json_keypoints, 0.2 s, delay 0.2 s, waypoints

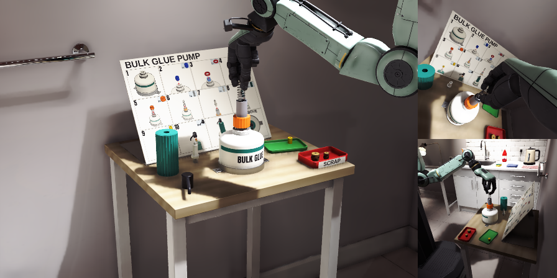R 549 114 237, 5 -2 -100, 96 -26 6, 11, tips 19 39 149, 31 70 150, 8 70 149, -13 52 68. Camera -647 963 607, 80 -50 -34, -53 -85 -1
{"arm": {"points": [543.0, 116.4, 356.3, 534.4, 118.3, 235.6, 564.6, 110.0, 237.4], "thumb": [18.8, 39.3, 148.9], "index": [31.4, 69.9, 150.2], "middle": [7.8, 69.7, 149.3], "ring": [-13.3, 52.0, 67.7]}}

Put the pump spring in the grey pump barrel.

{"arm": {"points": [543.0, 114.9, 327.4, 539.8, 115.5, 207.0, 559.0, 110.0, 208.2], "thumb": [20.5, 50.8, 145.5], "index": [29.4, 60.8, 147.2], "middle": [7.8, 66.7, 148.3], "ring": [-13.3, 51.4, 67.6]}}
